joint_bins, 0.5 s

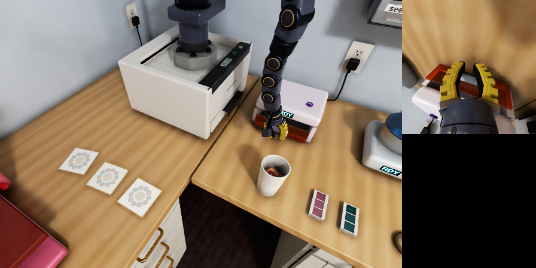R joints 11 29 8 26 -26 -9 -90, 369 -74 48, 31 9 -95, -95 3 -31, 17. Camera 399 -650 605, -34 59 -73, 87 50 0

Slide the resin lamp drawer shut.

126 128 126 129 123 127 139 43
